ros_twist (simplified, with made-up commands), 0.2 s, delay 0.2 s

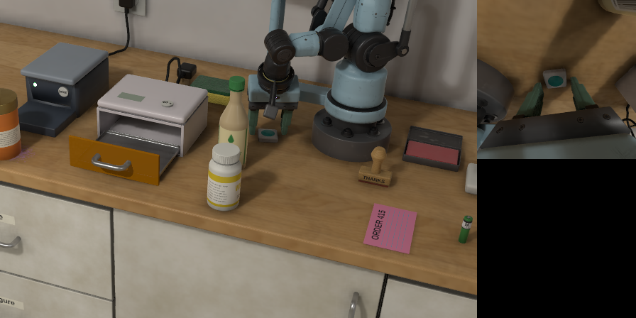R 43 -163 23, -31 -10 -95, 38 -93 -2, 54. Camera 1381 139 760, -83 -22 -51, -30 95 7

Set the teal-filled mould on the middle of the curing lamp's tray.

twist: {linear: {x: -0.001, y: 0.001, z: -0.002}, angular: {x: 0.00, y: 0.00, z: 0.00}}
gripper: {position: 0.034}
